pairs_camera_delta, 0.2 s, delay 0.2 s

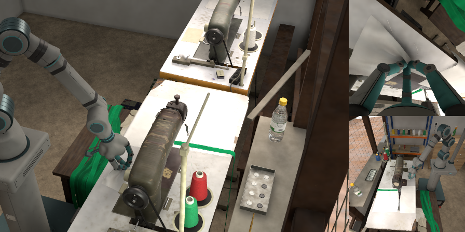R -208 204 1943, 29 66 69, 21 -75 63, 0, tips 0 -9 179, 7 7 180, -7 4 180. Camera 1454, 1 -75 -66

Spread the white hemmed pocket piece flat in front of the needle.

position x=+10 y=-18 z=-1 rotation rx=-0.7 ry=+2.5 rz=-1.0 thumb thumb_x=+0 thumb_y=+10 thumb_z=-5 index index_x=-11 index_y=-9 index_z=-7 middle middle_x=+13 middle_y=-7 middle_z=-8
